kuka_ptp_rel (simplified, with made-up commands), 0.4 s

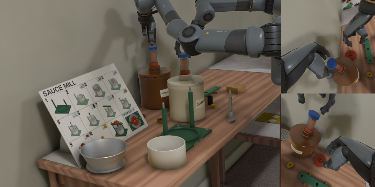R joints 81 71 -68 97 -108 67 -125, 618 -154 225, 1 7 -100, 100 -9 0, 32, tips 17 22 124, 26 71 125, 6 71 124, -13 41 66. L joints 84 21 -34 56 73 -82 -15, 711 -23 313, -1 -1 -100, -51 86 0, 52, tips 17 -12 124, 27 -81 124, 6 -81 124, -13 -40 66. Torso joints 617. Camera -325 1615 660, 54 -79 -29, -84 -54 -9

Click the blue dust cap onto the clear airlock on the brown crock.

R: PTP_REL {A1 -0.13, A2 0.22, A3 0.03, A4 0.04, A5 0.11, A6 -0.18, A7 -0.13}
L: PTP_REL {A1 -4.93, A2 2.67, A3 0.28, A4 7.49, A5 -1.05, A6 -0.51, A7 1.85}
L: GRIP(52.1)
